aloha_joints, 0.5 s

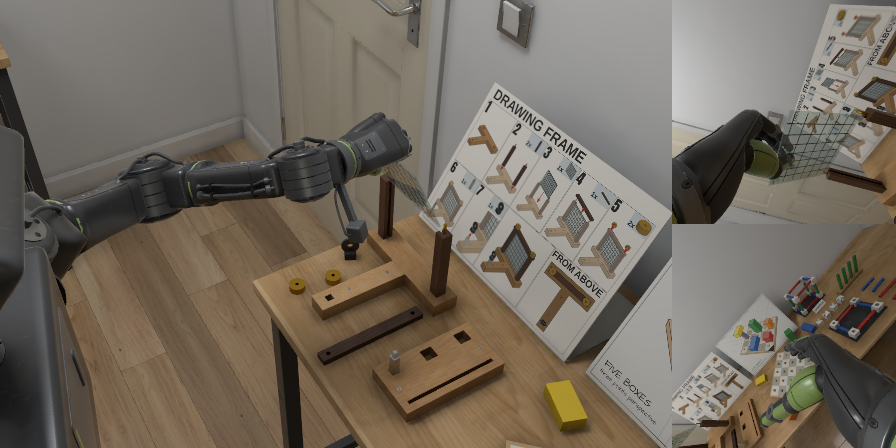R joints 9 72 9 131 -114 56 -69, 470 -267 349, 46 81 -37, 78 -57 -27, 96, tips 15 -12 123, 21 106 124, 4 106 125, -13 107 122, -28 104 102. L joints 51 47 -40 109 0 -85 25, 596 365 295, 37 64 -68, -89 5 -45, 0, tips 16 -38 124, 21 -54 125, 4 -51 125, -12 -49 122, -28 -49 109. Torso joints 443. Base. Camera 199 -535 1052, 24 70 -68, 94 -33 -1
[0.897, 0.813, -0.705, 1.906, 0.000, -1.486, 0.433, 0.00, 0.016, -0.038, 0.124, 0.021, -0.054, 0.125, 0.004, -0.051, 0.125, -0.012, -0.049, 0.122, -0.028, -0.049, 0.109, 0.157, 1.259, 0.161, 2.278, -1.987, 0.973, -1.197, 1.00, 0.015, -0.012, 0.123, 0.021, 0.106, 0.124, 0.004, 0.106, 0.125, -0.013, 0.107, 0.122, -0.028, 0.104, 0.102, 0.443, 0.000, 0.000, 0.000]

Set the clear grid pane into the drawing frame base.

[0.891, 0.822, -0.740, 1.883, -0.024, -1.437, 0.462, 0.01, 0.015, -0.048, 0.120, 0.020, -0.048, 0.123, 0.004, -0.048, 0.124, -0.012, -0.047, 0.121, -0.027, -0.050, 0.109, 0.158, 1.260, 0.162, 2.278, -1.986, 0.974, -1.196, 1.00, 0.015, -0.012, 0.123, 0.021, 0.106, 0.124, 0.004, 0.106, 0.125, -0.013, 0.107, 0.122, -0.028, 0.104, 0.102, 0.442, 0.000, 0.000, 0.000]
